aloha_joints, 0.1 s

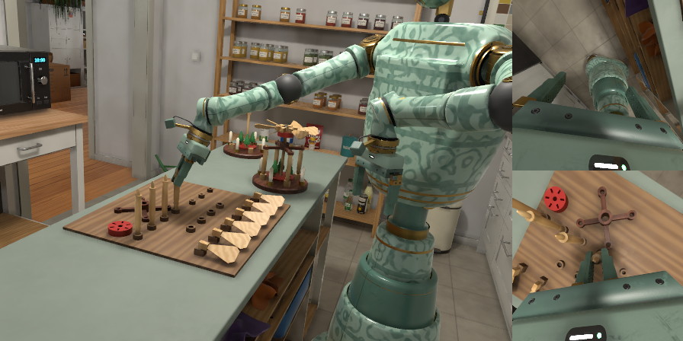R joints 67 10 -64 38 67 -70 45, 682 -177 104, 41 1 -91, 3 -100 0, 15. L joints 86 45 -107 134 99 -93 119, 298 163 160, -1 0 -100, 0 -100 0, 110. Torso joints 419. Base. Camera 945 907 504, -40 -87 -30, -92 39 10
[1.496, 0.788, -1.864, 2.334, 1.720, -1.631, 2.084, 1.00, 1.174, 0.180, -1.113, 0.665, 1.162, -1.220, 0.789, 0.14, 0.419, 0.000, 0.000, 0.000]

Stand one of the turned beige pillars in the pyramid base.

[1.496, 0.788, -1.864, 2.335, 1.720, -1.631, 2.085, 1.00, 1.180, 0.202, -1.105, 0.717, 1.172, -1.264, 0.820, 0.12, 0.419, 0.000, 0.000, 0.000]
